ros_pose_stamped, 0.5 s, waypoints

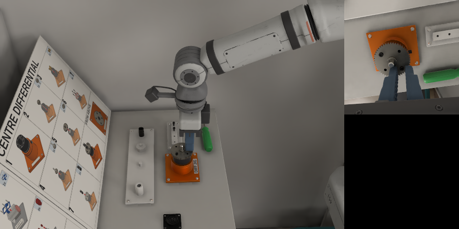R 563 -47 78, 0 0 -100, -4 -100 0, 11. Base. Camera 595 675 794, 1 -76 -65, -100 0 -2
pose: {position: {x: 0.5629, y: -0.0466, z: 0.0779}, orientation: {x: 1.000, y: -0.021, z: 0.002, w: 0.001}}
gripper: {position: 0.0112}
base: {forward: 0.0000, left: 0.0000, turn_left: 0.000}

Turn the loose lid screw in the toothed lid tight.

pose: {position: {x: 0.5665, y: -0.0532, z: 0.0783}, orientation: {x: 0.858, y: 0.513, z: 0.001, w: 0.000}}
gripper: {position: 0.0095}
base: {forward: -0.0003, left: 0.0000, turn_left: 0.000}
